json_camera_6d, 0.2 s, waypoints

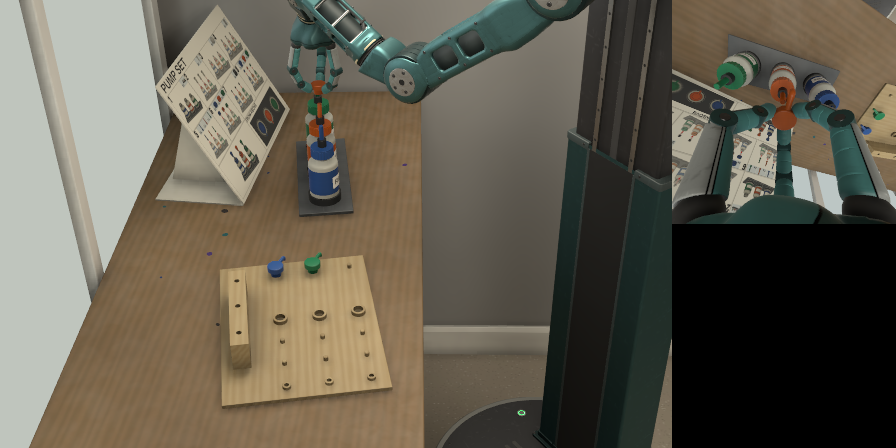R -36 -281 1971, 5 83 56, -18 56 -81, 22, tips 0 -19 151, 17 10 152, -17 10 151. Base. Camera 1094, -5 -83 -56
{"arm": {"position": [-0.036, -0.281, 1.971], "rotation": [0.982, 0.065, -0.177, -0.183, 0.557, -0.810], "gripper": 0.022, "thumb": [0.000, -0.019, 0.151], "index": [0.017, 0.010, 0.152], "middle": [-0.017, 0.010, 0.151]}, "base": [0.000, 0.000, 0.000]}

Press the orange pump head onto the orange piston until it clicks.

{"arm": {"position": [-0.035, -0.267, 1.982], "rotation": [0.982, 0.066, -0.176, -0.183, 0.558, -0.809], "gripper": 0.018, "thumb": [0.000, 0.010, 0.134], "index": [-0.019, -0.011, 0.123], "middle": [0.018, -0.011, 0.124]}, "base": [0.000, 0.000, 0.000]}
